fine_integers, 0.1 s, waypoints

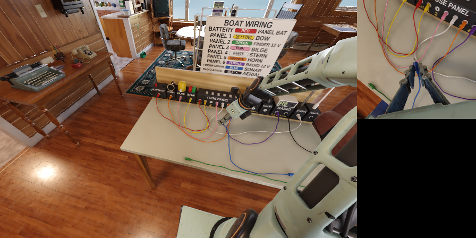R 525 43 123, 25 28 -93, 73 -68 -1, 13. Base. Camera -2 155 637, 68 17 -72, 24 -97 0
52508,4285,12273,-26934,-11766,-5142,1290,0,0,0

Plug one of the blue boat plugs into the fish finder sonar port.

58103,-3186,12261,-28929,-7779,-5676,791,-4,39,3
